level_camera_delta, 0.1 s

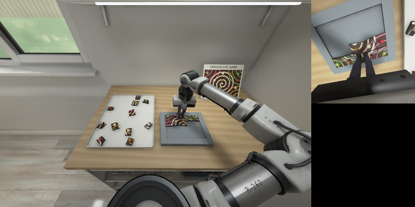R 147 448 411, 0 100 0, -100 0 6, 13. Base. Head -8 42. Camera 533, 0 67 74, 100 0 0

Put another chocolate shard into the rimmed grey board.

R544505482500482500495 B500500500
